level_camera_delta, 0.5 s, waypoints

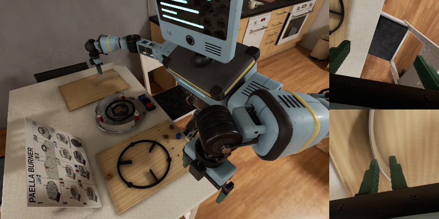R -508 722 1171, 2 100 -1, 66 -2 -75, 19. L 93 461 206, 0 100 0, 62 0 -79, 110. Base. Camera 815, -1 70 72, 100 1 0

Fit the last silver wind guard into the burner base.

R493501517501495502500 L500500500 B500500500
